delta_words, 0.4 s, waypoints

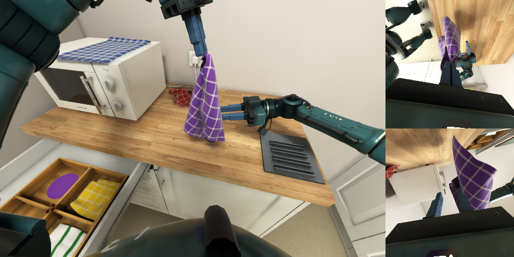R 107 292 403, -98 17 7, -7 0 -100, 35. L 18 85 365, 32 94 -11, 56 -9 82, 2. Base. Head 8 42. Camera 584, 0 67 74, 100 0 0

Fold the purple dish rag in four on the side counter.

R left 42 away 1 L right 0 close 2 B500500500 E501500
